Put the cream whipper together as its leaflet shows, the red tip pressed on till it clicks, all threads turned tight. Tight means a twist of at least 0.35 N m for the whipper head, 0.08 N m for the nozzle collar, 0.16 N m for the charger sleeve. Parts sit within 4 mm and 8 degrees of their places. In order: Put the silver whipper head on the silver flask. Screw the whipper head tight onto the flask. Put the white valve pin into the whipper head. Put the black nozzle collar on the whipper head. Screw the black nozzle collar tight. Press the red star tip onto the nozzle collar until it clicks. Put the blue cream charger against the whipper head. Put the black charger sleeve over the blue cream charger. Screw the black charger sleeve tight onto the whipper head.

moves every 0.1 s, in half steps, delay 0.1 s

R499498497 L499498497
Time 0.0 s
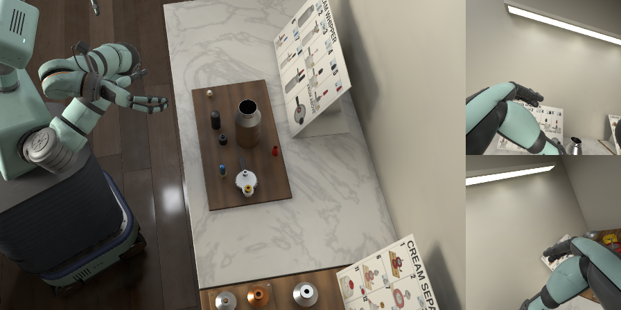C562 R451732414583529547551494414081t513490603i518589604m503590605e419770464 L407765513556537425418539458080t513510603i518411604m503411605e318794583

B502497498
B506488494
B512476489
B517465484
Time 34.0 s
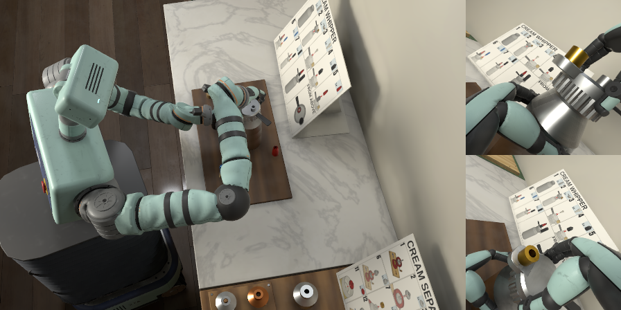C562 R503818458500600501580500560060t512502605i518575605m503575605e491783368 L503836459585509448448500415077t512507604i519416606m503419607e399868497

R496500499497612501500e462416590
R497500498497614501500
R497500498498614499500t504537494m500485498
R494500498497612501500e430450607
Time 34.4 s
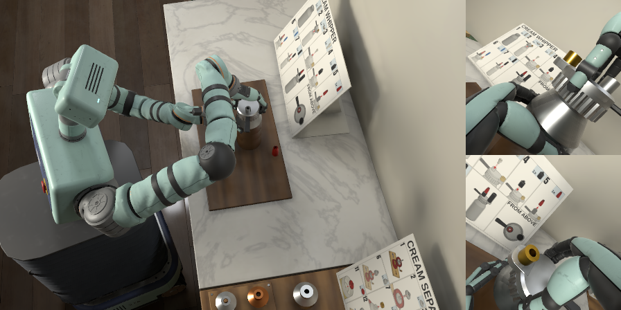C562 R503819458500600501598500479060t513502605i518575605m503575605e483766385 L503836459585509448448500415077t512507604i519416606m503419607e399868497

R494498498497602501500e424462605
R496498499498562499500 Li499518502m501515499
R496496499499522497500
hold
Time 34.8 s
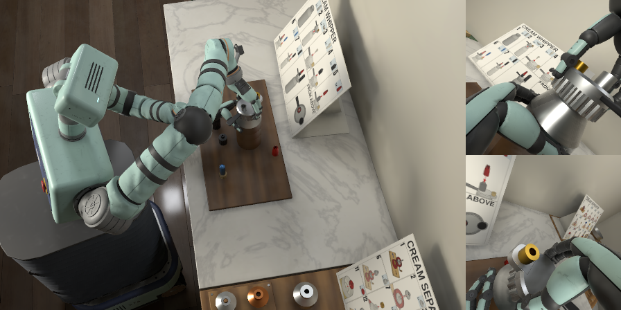C562 R503819458500600500570500429060t515502605i518575605m503575605e469758404 L503836460585508448448500415077t512508604i519415606m503419607e399868497

hold
R497498498t500527498i499480499m501490499
Rt500508500i500494500m500497500
Rt500499500i500501500m500501500
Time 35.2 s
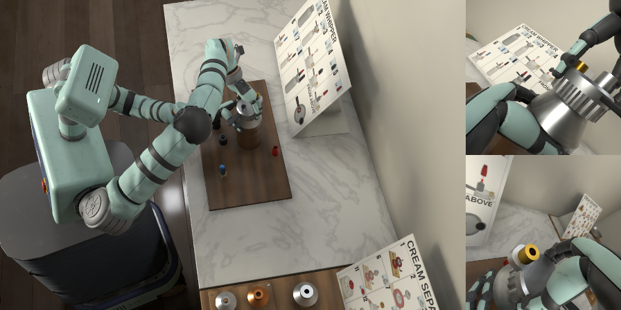C562 R503819458501600500570499428060t515502605i518575605m504575605e469758404 L503836460585509448448500415078t512508604i518415606m504420607e399868497

R497494498499492502500t500499500i500501500m500501500
R497472498499456502500t500498500i500501500m500501500
R498450496500418500500t499498500i500501500m500502500
R498440496502402501500t499495500i499507500m500508500
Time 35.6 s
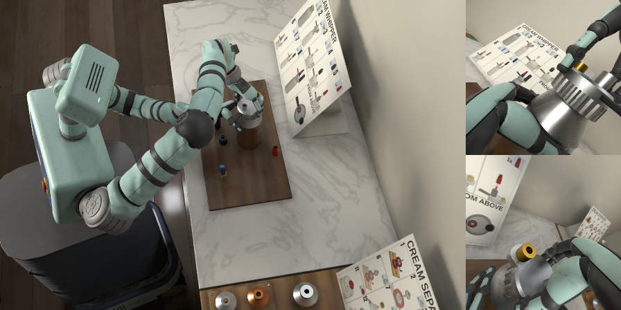C562 R503815458500600499584499446066t515500605i519578605m503577605e471756401 L503836460585509448448499415078t512508604i518415606m503420607e399868497

R498442496502398501500
R501464496500396500500t499497500
R501488498500398500500
R501498498502398501500t499499500
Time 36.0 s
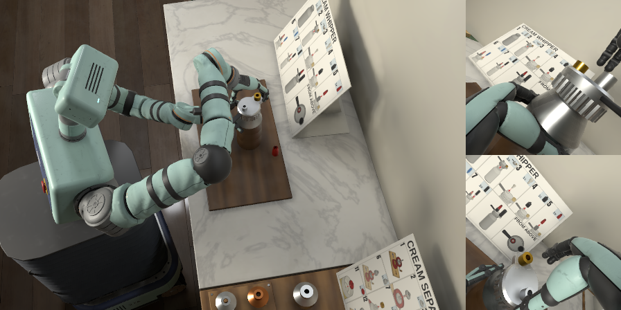C562 R503806458500600499598500521078t514495605i518585605m503585606e481759380 L503836460585509448448500415078t512508604i518415606m503419607e399868497

R501498498502396501500
R501498498502396501500
R500500500502398501500
R499500502501396503500
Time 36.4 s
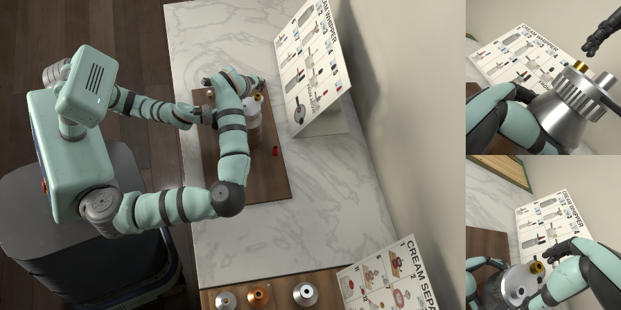C562 R503806458501600500554500584078t513494605i518585605m503585605e489775366 L503836460585509448448500415078t512508604i518415606m503419607e399868497

R500504500499396502500
R499524502501398503500
R497544501501398503500
R496556502502396501500
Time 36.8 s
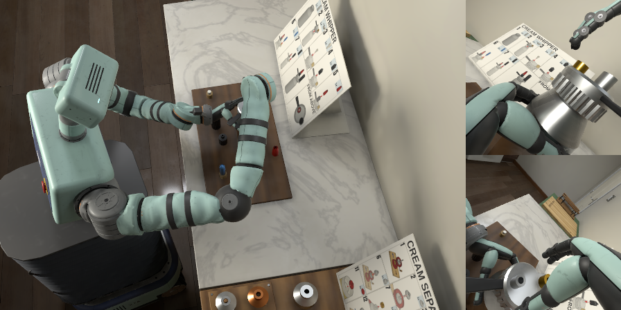C562 R503809458500600500480500598078t513494605i518585605m503585605e492788368 L503836460585509448448500415078t512508604i518415606m503419607e399868497

R496556502500402500500
R496534502500440500500 Lt501460501i499519503m500514499
R496510499500480500500
hold
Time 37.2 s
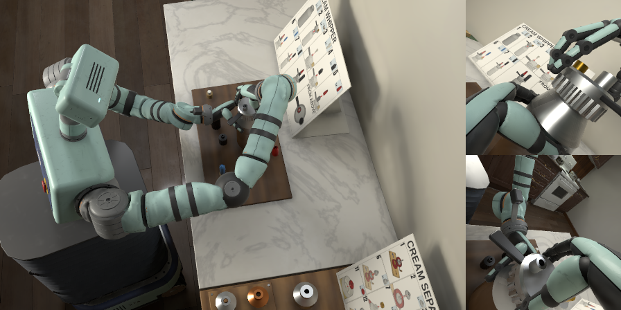C562 R503819459499600501430499572078t513494605i518585605m503585605e491796381 L503836460585509448448499415077t513508604i518415606m503419607e399868497

hold
R498498499498500499500t500502500i500497500m500498500
R499498502t500504500i500495500m500496500
Rt500504500i500495500m500496500
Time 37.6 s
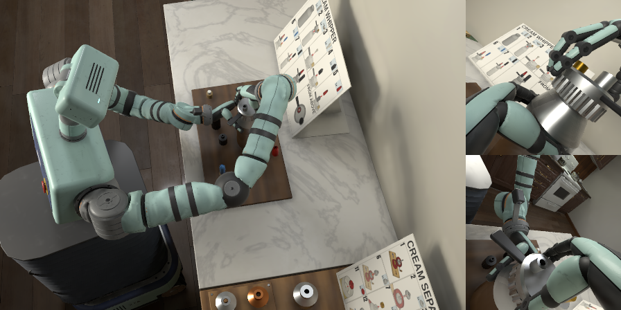C562 R503819458500600501430499572076t513495605i518583605m503584605e491796381 L503836460585509448448500415077t513508604i518415606m503419607e399868497

Rt500504500i500495500m500495500
Rt500504500i500495500m500495500
Rt500502500i500495500m500495500
Rt500498500i500495500m500495500
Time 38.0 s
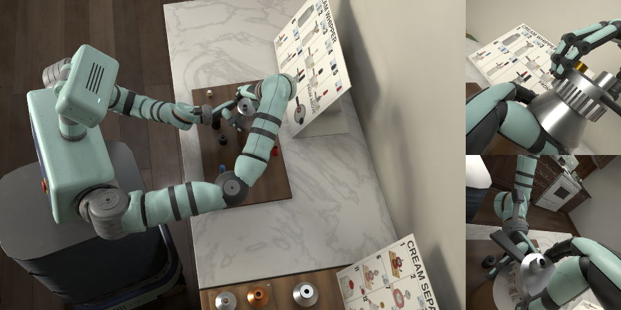C562 R503819459500600500430499572066t513499605i518577605m503578605e491796382 L503836460585509448448500415077t513508604i518415606m503419607e399868497

Ri500501500m500495500
Rm500495500
Rt500507501i500495501m500498500
Rt500523500i500484500m500494499
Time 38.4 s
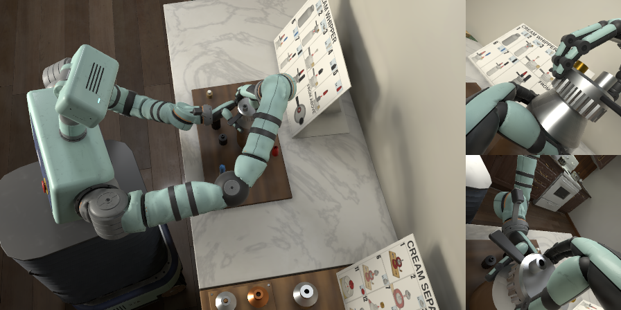C562 R503819459500600500430499572066t513497605i518577605m503574606e491796382 L503836460585509448448500415077t513508604i518415606m503419607e399868497

Rt501537496i499476497m500489498 Lt499459501m501514499
Rt502540494i499474496m500486497
R498496499500508500500i499474496m500485497
R498496499500546500500
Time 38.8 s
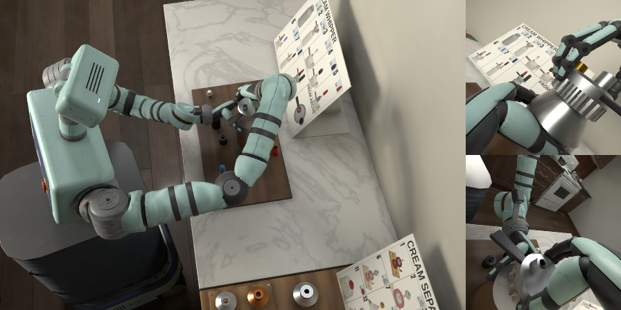C562 R503819459500600500431500572060t513501605i518574606m503574605e491796382 L503836460585509448448500415077t513507604i518415606m503419607e399868497

R499496497500588500500
R498496496501608498500
R498496496501612498500
R497496498503610499500
